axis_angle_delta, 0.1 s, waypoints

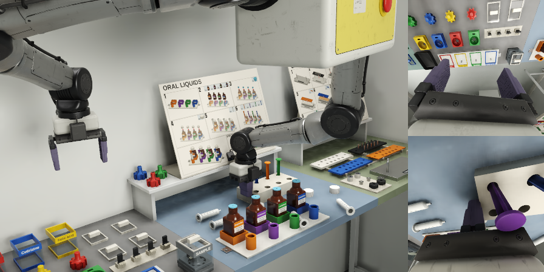R 405 -320 894, 0 1 -100, -23 -97 -1, 0. L 472 231 1159, 0 0 -100, -47 -88 0, 94. Base. Camera -389 795 1486, 63 -73 -28, -77 -64 -5

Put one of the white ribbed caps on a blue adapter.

right position: -1.1 -4.4 0.0; rotation: -0.27 -0.06 0.96 0.9
left position: 0.0 0.0 -0.1
base: 0.0 -0.1 0.0
